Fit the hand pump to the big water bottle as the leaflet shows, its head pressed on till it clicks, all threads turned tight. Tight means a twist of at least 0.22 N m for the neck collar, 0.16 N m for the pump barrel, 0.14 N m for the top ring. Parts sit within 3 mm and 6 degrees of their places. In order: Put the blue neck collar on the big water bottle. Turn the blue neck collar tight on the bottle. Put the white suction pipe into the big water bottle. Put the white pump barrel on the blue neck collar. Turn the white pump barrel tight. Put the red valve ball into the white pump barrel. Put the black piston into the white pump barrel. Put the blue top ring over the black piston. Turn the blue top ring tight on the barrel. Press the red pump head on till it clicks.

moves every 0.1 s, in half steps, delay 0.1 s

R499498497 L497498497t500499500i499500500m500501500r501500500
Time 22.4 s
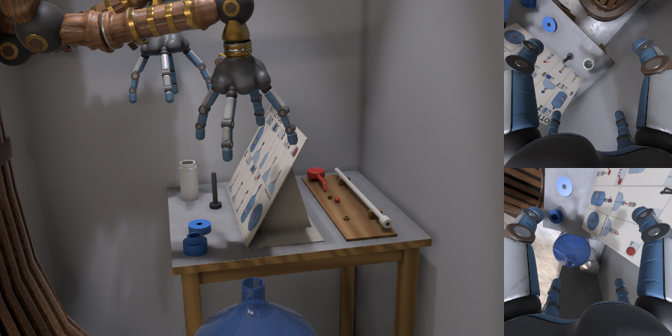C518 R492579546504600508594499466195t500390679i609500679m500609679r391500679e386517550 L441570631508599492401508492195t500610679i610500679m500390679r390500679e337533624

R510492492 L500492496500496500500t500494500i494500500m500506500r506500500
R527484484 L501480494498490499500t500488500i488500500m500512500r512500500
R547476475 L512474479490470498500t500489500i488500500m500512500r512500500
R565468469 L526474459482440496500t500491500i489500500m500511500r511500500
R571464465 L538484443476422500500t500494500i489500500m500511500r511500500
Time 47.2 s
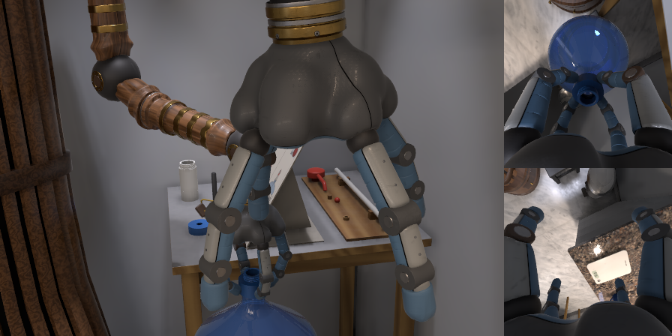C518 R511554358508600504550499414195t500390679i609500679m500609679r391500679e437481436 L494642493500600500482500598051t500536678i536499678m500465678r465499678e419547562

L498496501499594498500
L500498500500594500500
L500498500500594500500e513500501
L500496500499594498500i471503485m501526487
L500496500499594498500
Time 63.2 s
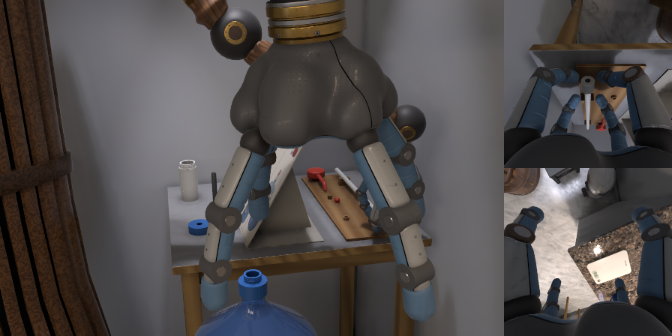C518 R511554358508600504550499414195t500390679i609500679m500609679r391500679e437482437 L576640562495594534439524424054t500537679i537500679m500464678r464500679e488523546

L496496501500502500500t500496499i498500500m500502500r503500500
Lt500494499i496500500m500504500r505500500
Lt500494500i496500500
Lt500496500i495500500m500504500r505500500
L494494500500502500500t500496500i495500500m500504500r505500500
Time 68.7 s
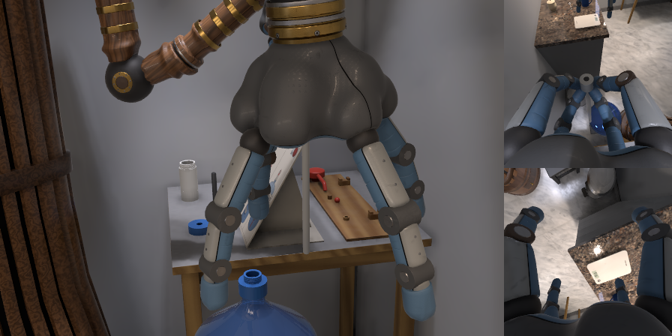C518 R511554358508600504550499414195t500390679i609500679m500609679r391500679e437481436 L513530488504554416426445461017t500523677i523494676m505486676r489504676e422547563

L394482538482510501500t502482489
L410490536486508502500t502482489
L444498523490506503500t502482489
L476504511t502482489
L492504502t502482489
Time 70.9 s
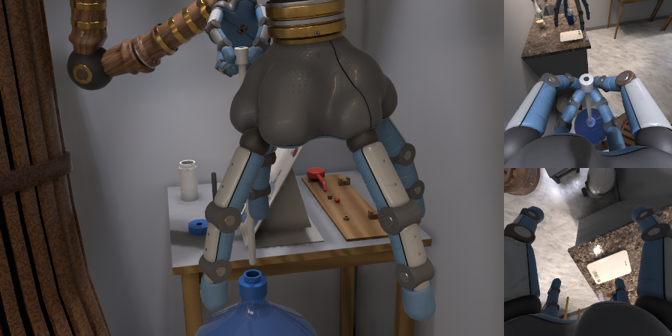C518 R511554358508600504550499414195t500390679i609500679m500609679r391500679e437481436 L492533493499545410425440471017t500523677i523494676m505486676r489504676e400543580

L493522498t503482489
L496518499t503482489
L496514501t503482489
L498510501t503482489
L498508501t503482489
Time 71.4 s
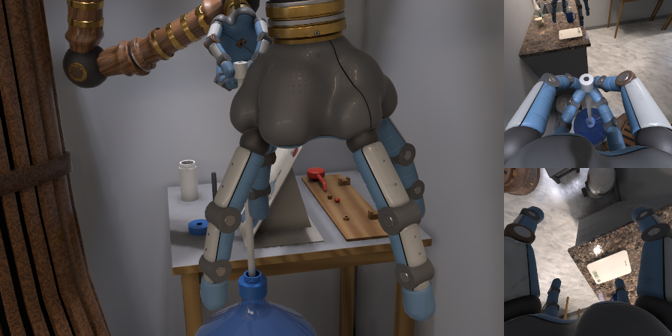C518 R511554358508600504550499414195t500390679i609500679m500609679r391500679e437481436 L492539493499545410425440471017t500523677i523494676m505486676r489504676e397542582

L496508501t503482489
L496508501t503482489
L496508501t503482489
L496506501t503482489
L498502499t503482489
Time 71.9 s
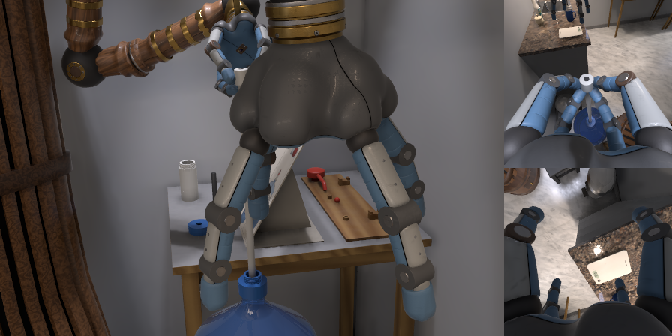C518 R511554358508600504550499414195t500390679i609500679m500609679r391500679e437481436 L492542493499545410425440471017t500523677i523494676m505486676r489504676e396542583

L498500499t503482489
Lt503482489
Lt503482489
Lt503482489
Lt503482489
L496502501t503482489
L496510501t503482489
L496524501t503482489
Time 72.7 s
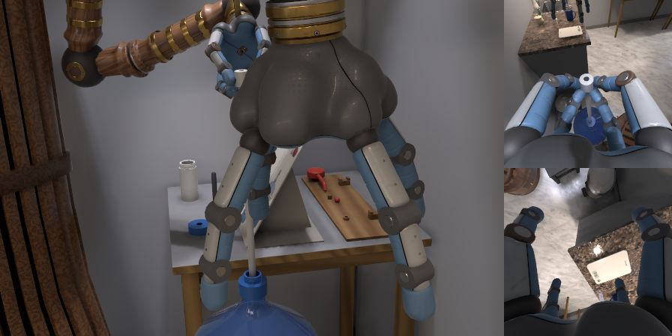C518 R511554358508600504550499414195t500390679i609500679m500609679r391500679e437481436 L492542493499545411425440471017t500523677i523494676m505486676r489504676e396542583

L498540501t503482489
L499560502t503482489
L498578507498498501500t503482489
L498590509t503482489i479521487
L500598508498500501500t503482489
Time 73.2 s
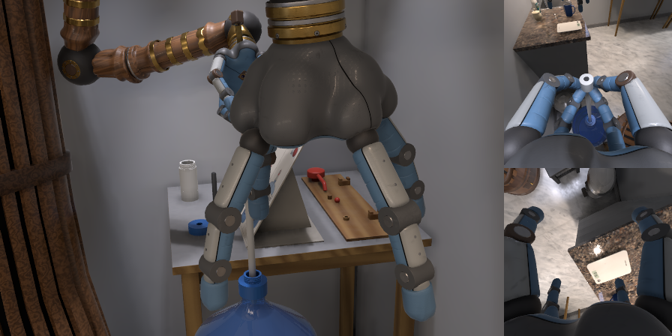C518 R511554358508600504550499414195t500390679i609500679m500609679r391500679e437481436 L492557493499544410425440472017t500523677i523494676m505486676r489504676e393540585

L502602506t503482489
L502604506t503482489
L499602504500498500500t503482489
L497602503t503482489
L496602501t503482489
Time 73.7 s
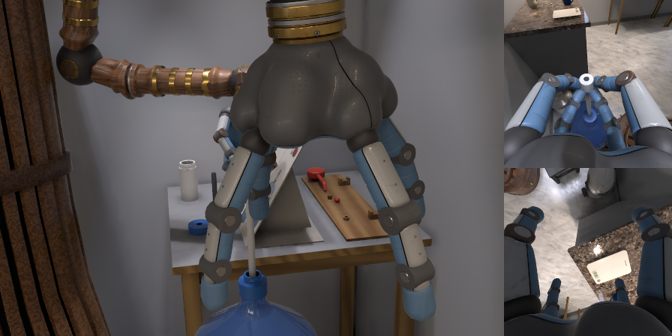C518 R511554358508600504550499414195t500390679i609500679m500609679r391500679e437481436 L493585495499542409426439473017t500523677i523494676m505486676r489504676e393541583

L498602499t503482489
L498602501t503482489
L498600501t503482489
L498590501t503482489
L498578501t503482489
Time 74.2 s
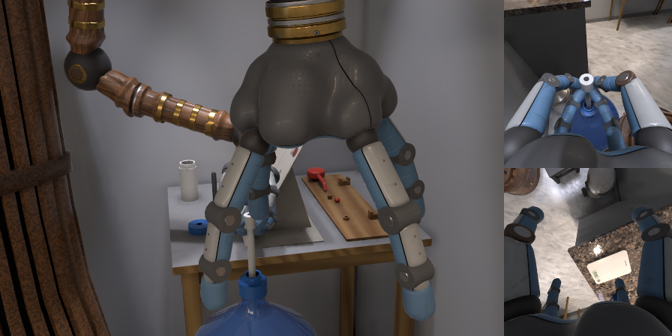C518 R511554358508600504550499414195t500390679i609500679m500609679r391500679e437481436 L493617495499541409426439473017t500523677i523494676m505486676r489504676e402544577

L498562501t503482489
L496544501t503482489
L496528499t503482489
L498516499t503482489
L498508501t503482489
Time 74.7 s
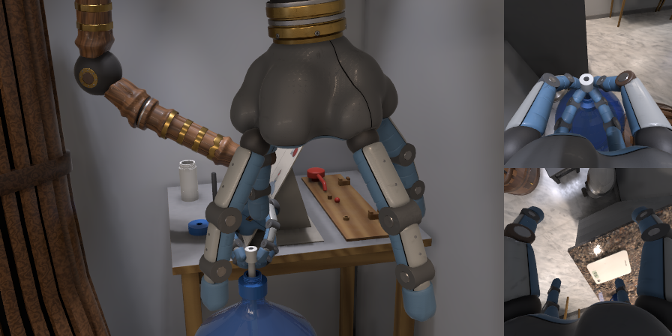C518 R511554358508600504550499414195t500390679i609500679m500609679r391500679e437481436 L493631495499542409426439473017t500523677i523494676m505486676r489504676e407545573

Lt503482489
Lt503482489
Lt503482489
Lt503482489
Lt503482489
Lt503482489
L499496498t503482489
Lt503482489
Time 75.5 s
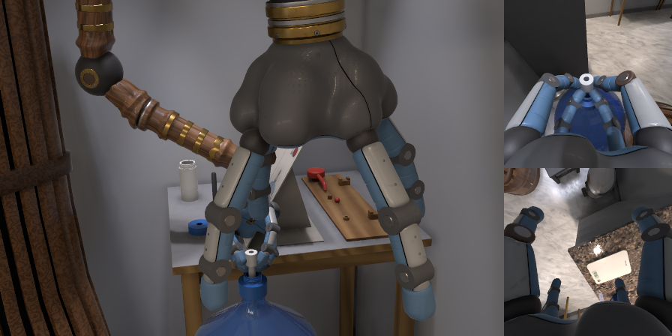C518 R511554358508600504550499414195t500390679i609500679m500609679r391500679e437481436 L493632495499542409426439472017t500523677i523494676m505486676r489504676e407545573

Lt503482489
Lt503482489
Lt503482489
Lt502486492i483512490m489516490r518490488
L497498503t501495497i494504497m496505497r506496497
L497498505t500501500i501500500m500499500r499500500
L497498505t500501500m500498500r498500500
Lt500502500i502501500m500498500r498500500
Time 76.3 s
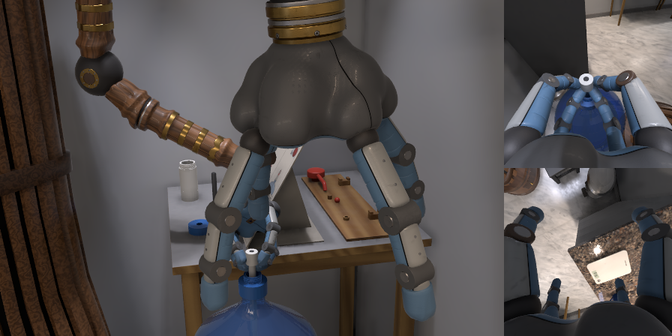C518 R511554358508600504550499414195t500390679i609500679m500609679r391500679e437481436 L493632496499542409426439472019t500524677i524493676m505486676r489505676e407545573

L498496501t500502500i502502500m500498500r497499500
Lt500506500i506503500m499492501r492499501
L498494499t500509501i510505502m497486502r484497502
L498492499t500508501i510505502m496486502r483497502
L498490501t500503501i505504502m496490502r488497502
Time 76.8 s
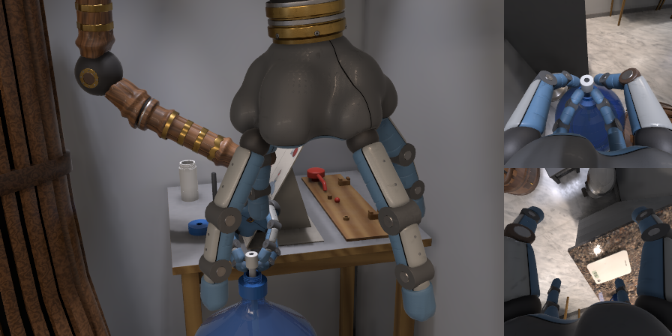C518 R511554358508600504550499414195t500390679i609500679m500609679r391500679e437481436 L493631496499542409426439472038t500533678i532496677m504475677r477503677e406545573

L496490501t500498501i500502501r492497502
L496486501i497501501r494497502
L498484499r497499500
L498486499r499500500
L498488501r501500500
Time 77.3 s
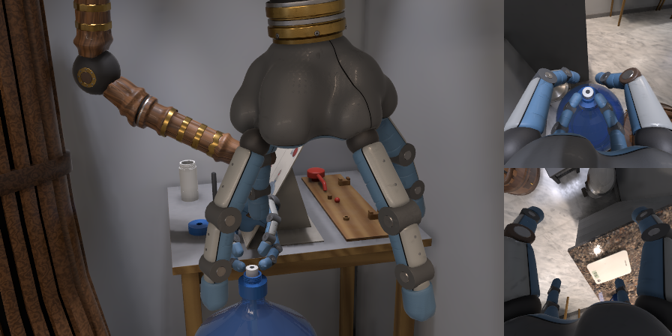C518 R511554358508600504550499414195t500390679i609500679m500609679r391500679e437481436 L493628496499543410426439472044t500532679i534499679m501468678r466500679e405545574

hold
Lr501500500
hold
hold
Lm500499501
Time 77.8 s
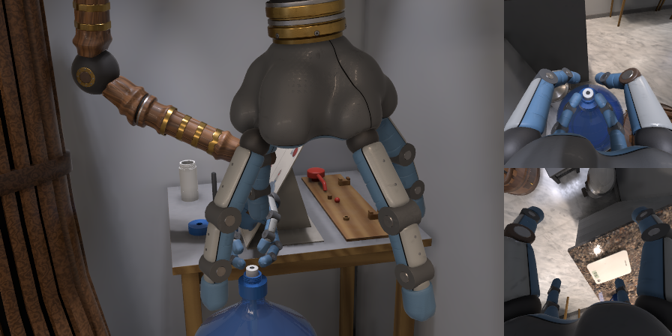C518 R511554358508600504550499414195t500390679i609500679m500609679r391500679e437481436 L493627496499542409426439472044t500532679i533499679m500468678r467500679e404545574

hold
hold
hold
hold
hold
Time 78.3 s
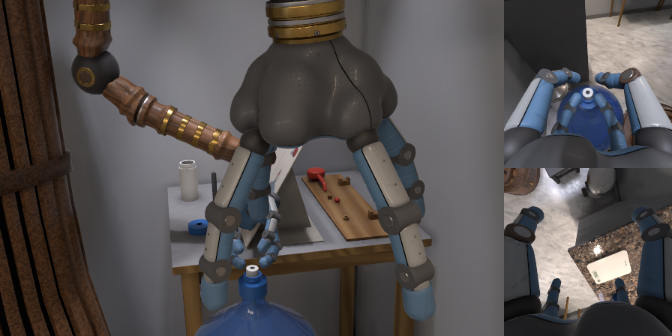C518 R511554358508600504550499414195t500390679i609500679m500609679r391500679e437481436 L493627496499542409426439472045t500532679i533499679m501467679r467500679e404545574

hold
hold
hold
hold
hold
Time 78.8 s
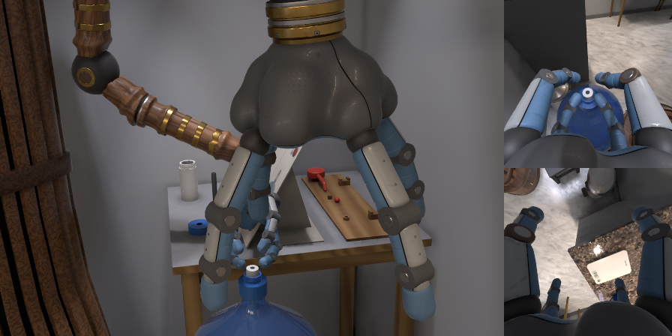C518 R511554358508600504550499414195t500390679i609500679m500609679r391500679e437481436 L493627496499542409426439472045t500532679i533499679m501467679r467500679e404545574

hold
hold
hold
hold
hold
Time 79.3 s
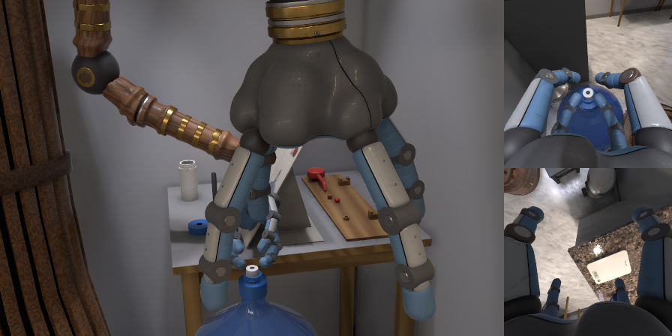C518 R511554358508600504550499414195t500390679i609500679m500609679r391500679e437481436 L493627496499542409426439472045t500532679i533499679m501467679r467500679e404545574

hold
hold
hold
hold
hold
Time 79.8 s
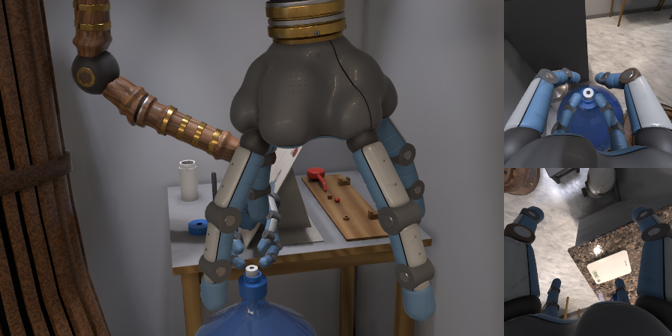C518 R511554358508600504550499414195t500390679i609500679m500609679r391500679e437481436 L493627496499542409426439472045t500532679i533499679m501467679r467500679e404545574

hold
L496478501501502496500t500504500i503501500m499497500r497500500
L495454505505506488500t500509500i509501500m499491500r491500500
L496432518517516471500t500512500i512500500m500488500r488500500
L494418533527526454500
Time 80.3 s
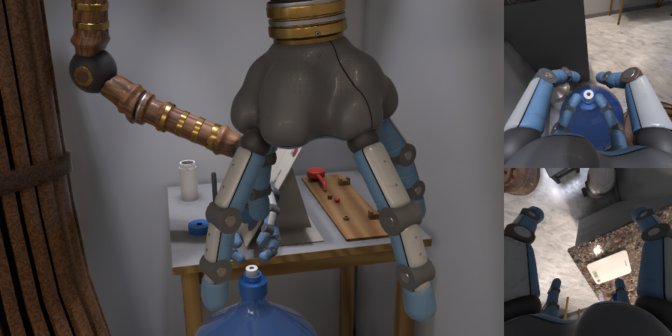C518 R511554358508600504550499414195t500390679i609500679m500609679r391500679e437481436 L493621497499546411421446473056t500538679i538500679m500462679r462500679e399543579

L492418550534536441500i505500500
L492428564536542441500
L492442570529538455500e486482549
L493458568520526472500
L494474555510514485500
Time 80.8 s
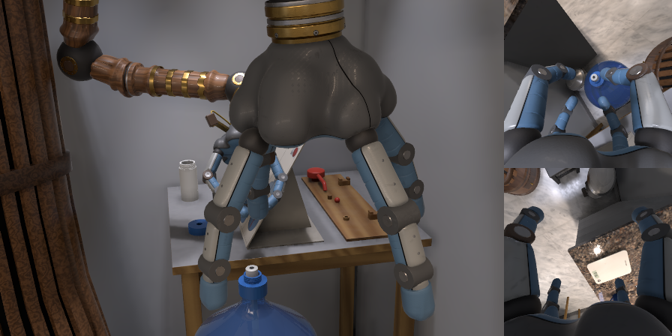C518 R510554358508600504550499414195t500390679i609500679m500609679r391500679e437481436 L491602514501571430400495495070t500545679i545500679m500455679r455500679e391537593

L494486539503506495500
L495494520
L497498505500502500500
hold
hold
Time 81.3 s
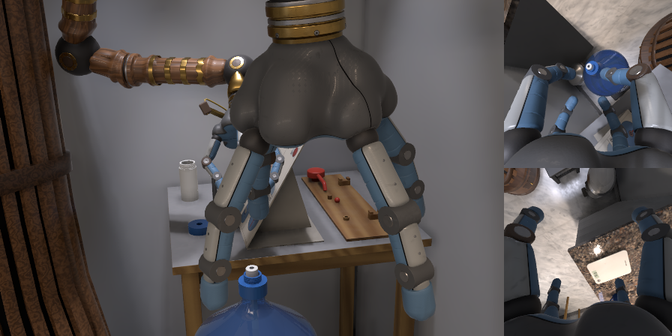C518 R510554358508600504550499414195t500390679i609500679m500609679r391500679e437481436 L491599521500573432400500499070t500545679i545500679m500455679r455500679e390536595

hold
hold
B500500501
B497501510
B492502526
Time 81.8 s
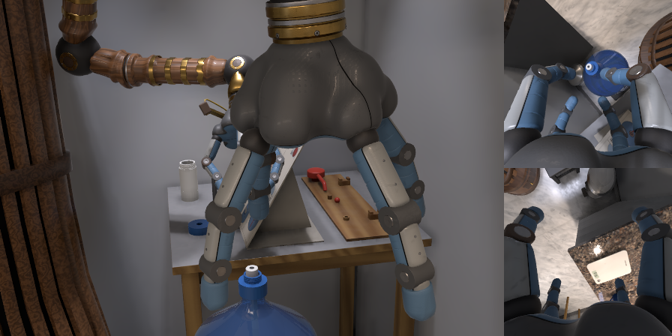C518 R511554358508600504551499414195t500390679i609500679m500609679r391500679e437481436 L491599521500573432400500499070t500545679i545500679m500455679r455500679e390536595

B486503542
B482503554
B480504562
B479504565
B480504561
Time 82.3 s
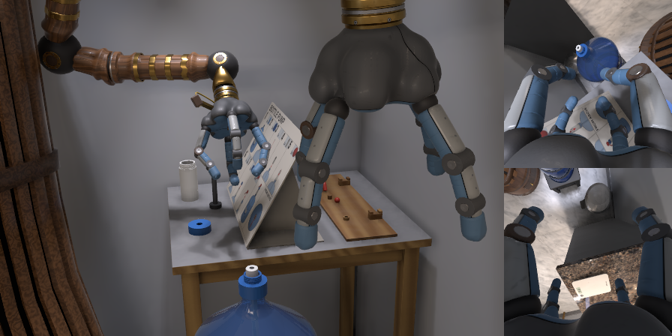C518 R535553398507600505566499425195t500390679i609500679m500609679r391500679e448481462 L483599553513573433402500480070t500545679i545500679m500455679r455500679e367536606

B483503553
B488502542
B492501527
B497501511
hold
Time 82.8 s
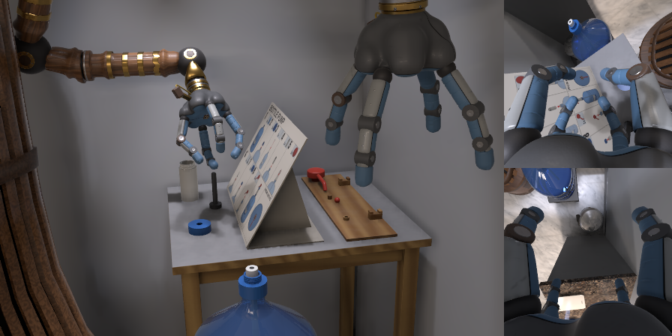C518 R548554432506600506577499437195t500390679i609500679m500609679r391500679e452481478 L473599577524573436406500465070t500545679i545500679m500455679r455500679e353537611

hold
hold
hold
hold
hold
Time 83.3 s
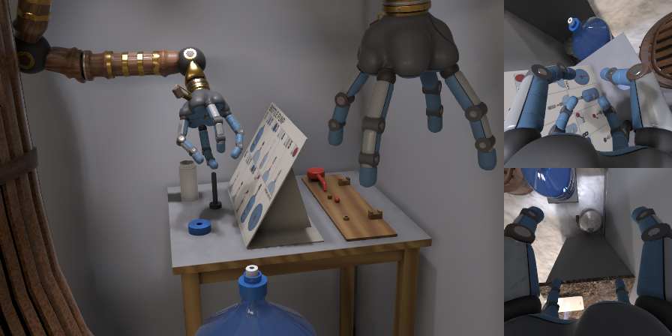C518 R549554431506600506577499437195t500390679i609500679m500609679r391500679e452481479 L473600577524573436406500465070t500545679i545500679m500455679r455500679e353536611

hold
hold
hold
hold
hold
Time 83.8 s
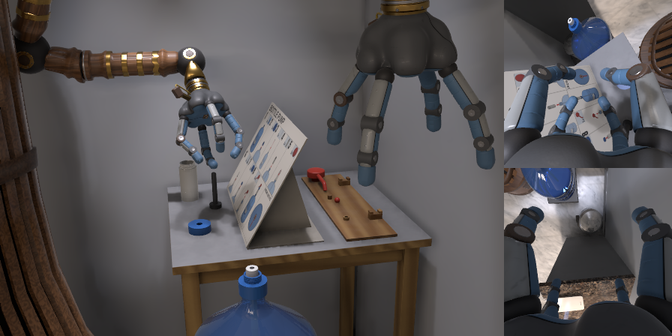C518 R548554431506600506577499437195t500390679i609500679m500609679r391500679e452481478 L473599577524573436406500465070t500545679i545500679m500455679r455500679e353536611

hold
hold
hold
hold
hold
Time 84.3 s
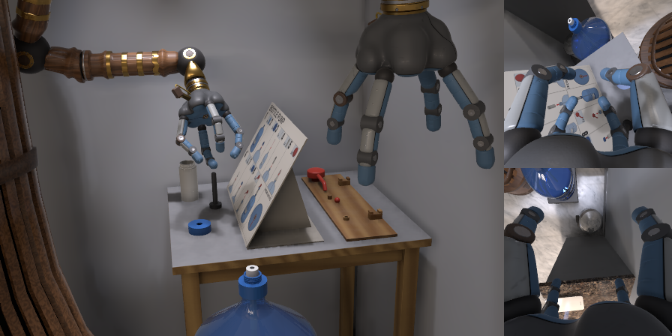C518 R548554432506600506577499437195t500390679i609500679m500609679r391500679e452481478 L473599577524573436406500465070t500545679i545500679m500455679r455500679e353536611

hold
hold
hold
hold
hold
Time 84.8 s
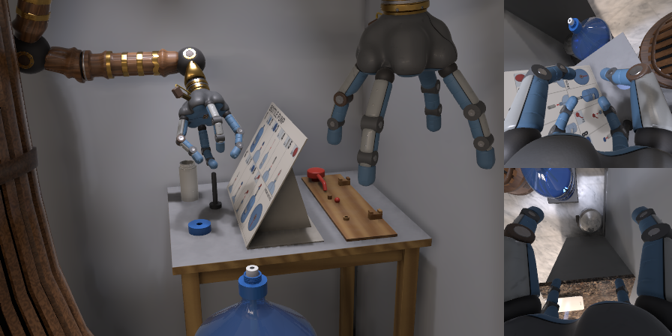C518 R548554431506600506577499437195t500390679i609500679m500609679r391500679e452481478 L473599577524573436406500465070t500545679i545500679m500455679r455500679e353536611

hold
hold
hold
hold
hold
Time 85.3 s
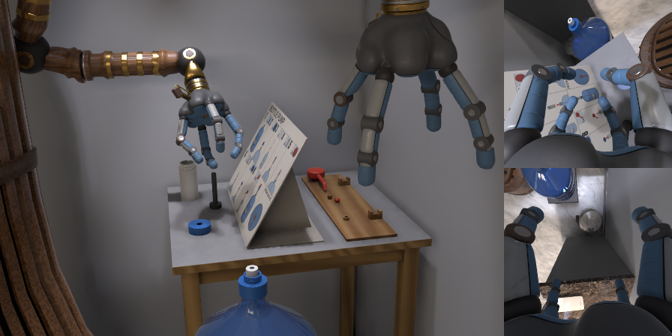C518 R548554431506600506577499437195t500390679i609500679m500609679r391500679e452481478 L473599577524573436406500465070t500545679i545500679m500455679r455500679e353536611

hold
hold
hold
hold
L510498517503494494500
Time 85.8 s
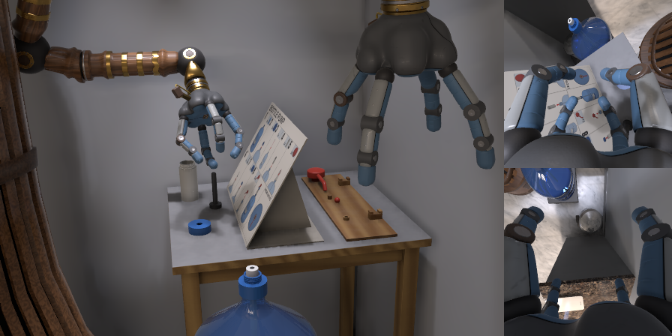C518 R548554431506600506577499437195t500390679i609500679m500609679r391500679e452481478 L473599577524573436406500465070t500545679i545500679m500455679r455500679e353536611

L526498541503488486500
L538498564506480480500
L544500585511474475500
L536504600518474478500
L521506609524474482500
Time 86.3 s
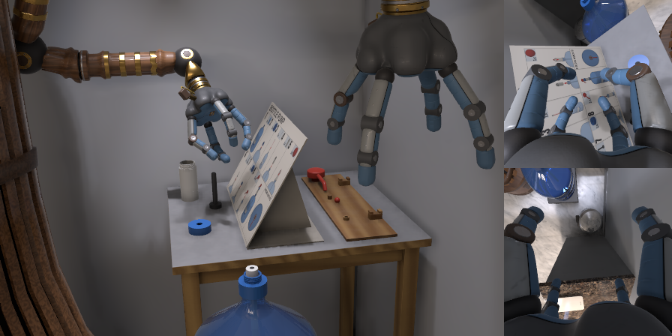C518 R548554432506600506577499437195t500390679i609500679m500609679r391500679e452481479 L483600594545572447415517451070t500545679i545500679m500455679r455500679e350536607

L497510610529480495500
L471514608533488509500
L443518593538494524500
L418522574539500536500
L402524553538506544500
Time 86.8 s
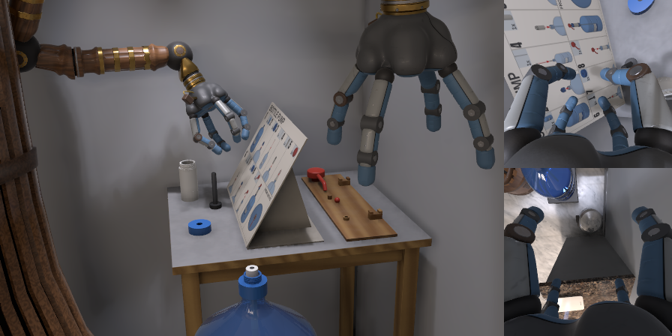C518 R548554432506600506577499437195t500390679i609500679m500609679r391500679e452481478 L476605623543587476418526448070t500545679i545500679m500455679r455500679e346534609

L394526536535510550500
L399526522529510549500e504492537
L412526511524510543500
L443520504515506528500
L474512499507502515500
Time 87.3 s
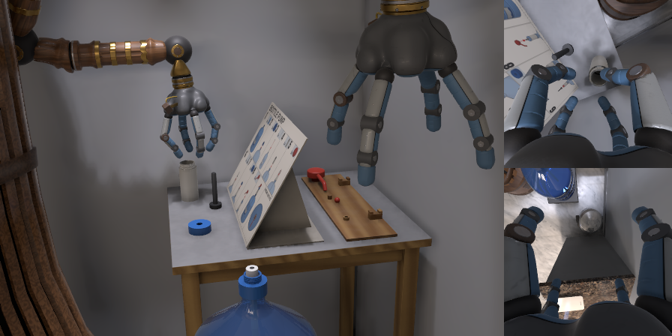C518 R548554431506600506577499437195t500390679i609500679m500609679r391500679e452481478 L450613631504600499408503460070t500545679i545500679m500455679r455500679e344531616

L488506499
hold
hold
L498498498
L498500498
L496514498
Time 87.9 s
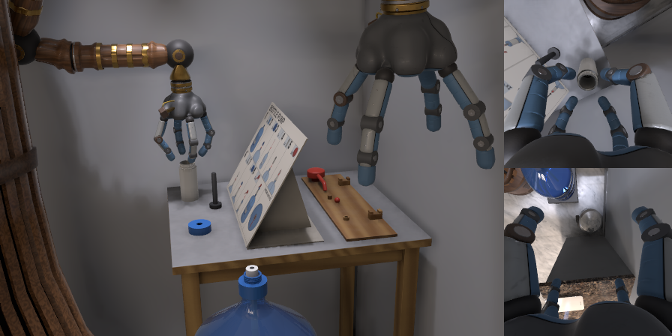C518 R548554431506600506577499437195t500390679i609500679m500609679r391500679e452481478 L448614631500600500408500461070t500545679i545500679m500455679r455500679e345531617

L496530498
L496538498
L496540498
L498534500
L498526500
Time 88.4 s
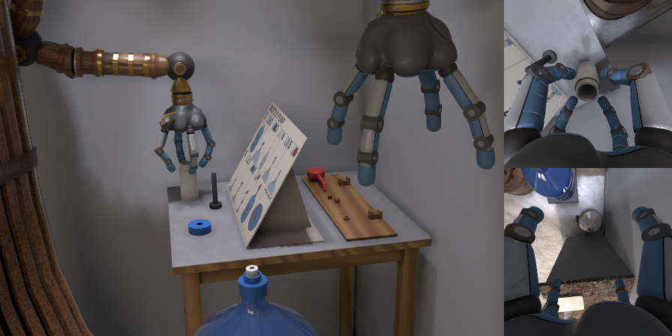C518 R548554431506600506577499437195t500390679i609500679m500609679r391500679e452481478 L448624631500600500408500461070t500545679i545500679m500455679r455500679e347532616

L496518500
L498512500
hold
hold
hold
Lt500494500i494500500m500507500r505500500
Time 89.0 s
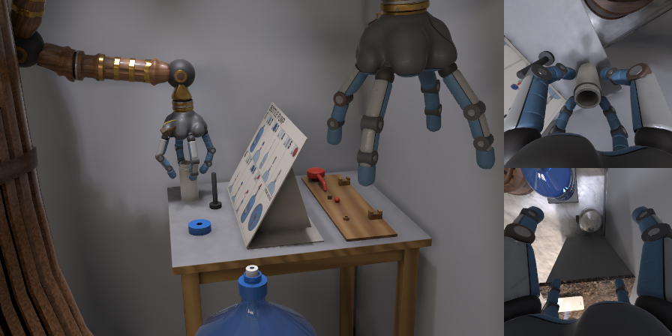C518 R548554431506600506577499437195t500390679i609500679m500609679r391500679e452481478 L448628631500600500408500461070t500545679i545500679m500455679r455500679e347533615

L496498500500502500500
Lt500494500r505500500
Lt500494500i494500500m500507500r506500500
L498500498500502498500t500494500i494500500m500507500r505500500
Lt500494500i494500500m500507500r506500500
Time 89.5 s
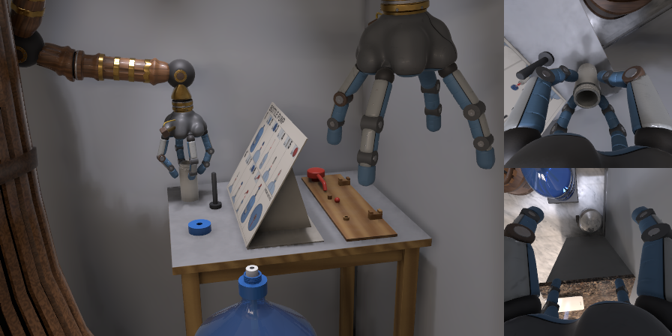C518 R548554431506600506577499437195t500390679i609500679m500609679r391500679e452481478 L448628631500600500408500462053t500536679i537500679m500463680r462500679e347533616

Lt500494500i494500500m500503499r506500500
L498498500500502500500t500499500i499500500m500501499r506500500
L498498500t500500499r502500500
L498494500t500492496i489500495m500513495r509501496
L498474500t500485494i480500491m500521491r517500492
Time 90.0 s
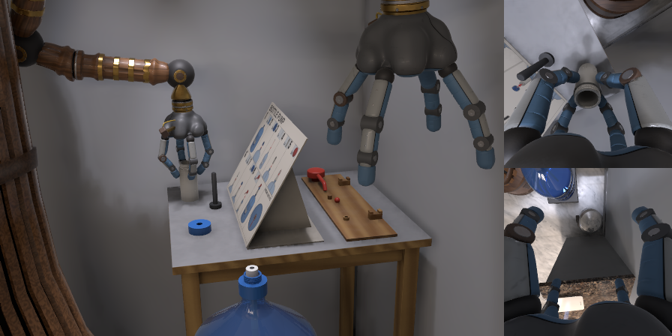C518 R548554431506600506577499437195t500390679i609500679m500609679r391500679e452481478 L448627631500600500407500463047t500533679i534500679m500466679r467500679e347532616

L498448498t500481492i474500487m500527487r523500488
L505424494494500497500
L515408489488500495500i476501488r523500488e500498504
L537406475477500488500e512506497
L556412463466498481500m501526488e526518484
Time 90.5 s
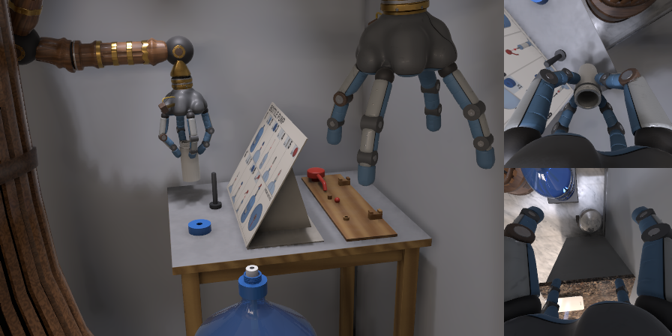C518 R548554431506600506577499437195t500390679i609500679m500609679r391500679e452481478 L452607628506599491407502463044t500531679i532499679m499467679r468500679e346532616

L567422450460496478500
L572430441456496476500
L573438433454494475500
L572446427456492480500
L570454420460490482500
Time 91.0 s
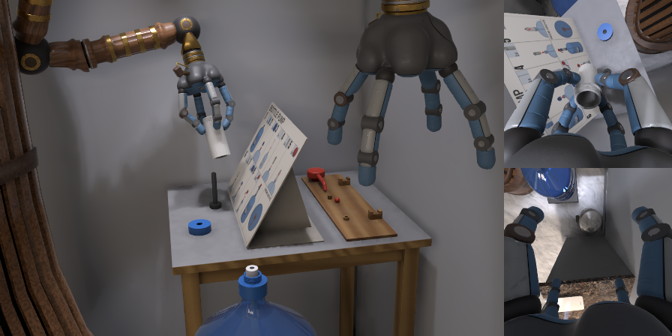C518 R548554431506600506577499437195t500390679i609500679m500609679r391500679e452481478 L471589612526587457410506457044t500531679i532499679m499467679r468500679e353537610

L567460414461490486500
L561466408465488490500
L558470399470488495500i476502488m502525488r523499489
L551476394476486504500
L547482392481484510500
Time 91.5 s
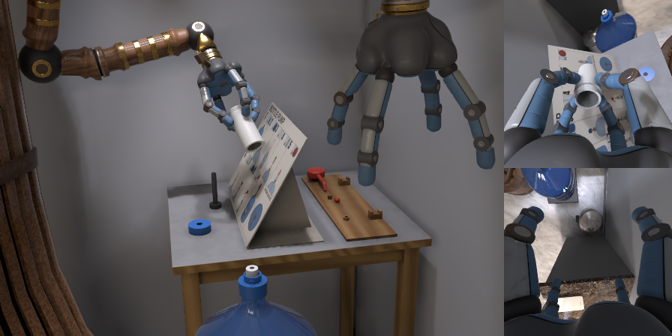C518 R548554431506600506577499437195t500390679i609500679m500609679r391500679e452481479 L492579583538566435416495446044t500531679i532500679m500467679r468500679e364542602

L539488387484482515500
L532492383488480519500
L524498380492476523500
L518506379493474527500
L510512378501472534500
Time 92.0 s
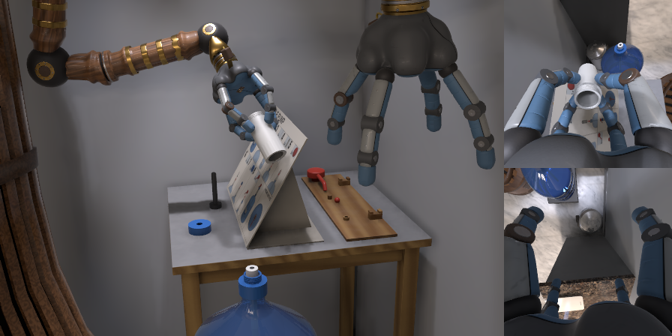C518 R548554431506600506577499437195t500390679i609500679m500609679r391500679e452481479 L501578552538567436432473431044t500531679i532500679m500467679r468500679e371544598

L504516378508468539500
L497518383512466541500
L491522389516464542500
L487528392522460542500
L482532394526456541500
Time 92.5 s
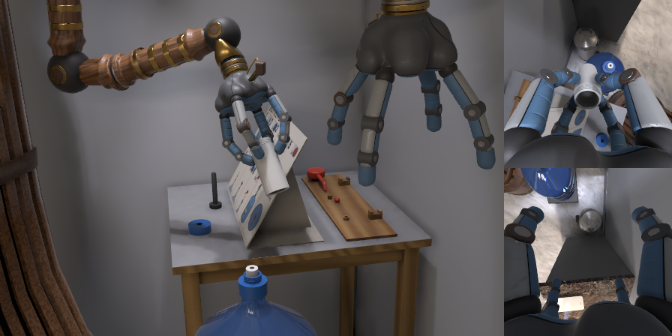C518 R548554431506600506577499437195t500390679i609500679m500609679r391500679e452481479 L501585523527585455468463413044t500531679i532500679m500467679r468500679e384547592

L478540397530452539500
L474548399534450540500
L471552409533450535500
L473556425530456525500
L479550450523468516500
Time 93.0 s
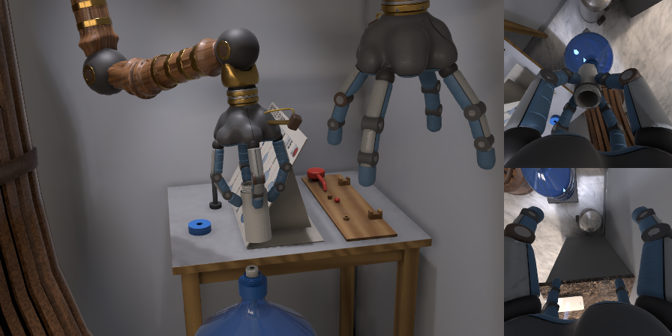C518 R548554431506600506577499437195t500390679i609500679m500609679r391500679e452481479 L494601496504600494526494404044t500531679i532500679m500467679r468500679e415544570

L486534477511482509500
L492518495
L496508502
hold
hold
